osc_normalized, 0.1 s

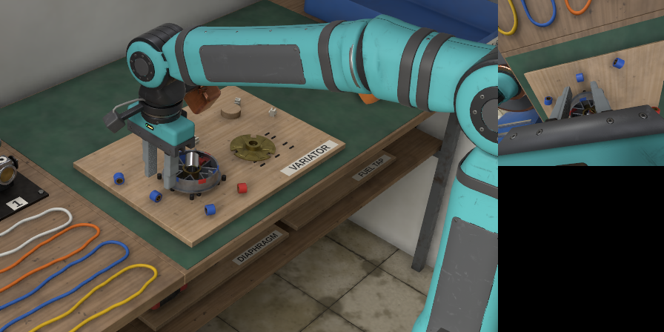R 596 31 62, 0 0 -100, 100 -5 0, 36. Camera -175 846 893, 48 -66 -58, -78 -63 7

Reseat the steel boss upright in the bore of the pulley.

[0.000, -0.030, 0.042, 0.054, 0.013, 0.057, 0.35]
